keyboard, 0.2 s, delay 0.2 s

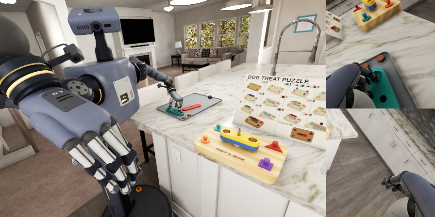R -114 176 196, 0 100 0, 94 0 -34, 96, tips 15 -12 123, 21 106 124, 4 106 125, -13 107 122, -28 104 102. L 40 470 1024, -15 98 -14, -66 0 75, 53, tips 15 -1 125, 15 -93 126, 6 -43 74, -10 -40 66, -22 -39 59. Base. Camera 1409, -4 40 92, 100 9 0

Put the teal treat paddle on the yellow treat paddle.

L> d1 r8 s2 x18 thumb 0 -12 0 index 0 12 0 middle 1 0 -3 ring -1 0 -3 little 1 0 -1
